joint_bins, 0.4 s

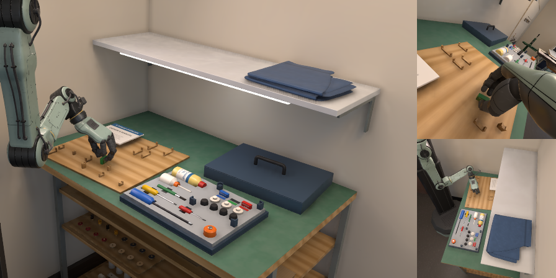R joints -84 -3 108 -40 -105 101, 255 354 844, 7 16 -98, 91 -42 0, 23, tips 20 35 149, 31 77 150, 8 77 150, -13 48 80. Torso joints 710. Base. Camera 467 -1253 1625, 11 91 -40, 99 -9 6

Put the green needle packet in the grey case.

129 128 125 128 130 129 47 128 129 128 128 128 128 128 127 128 128 128 128 128 128 128 128
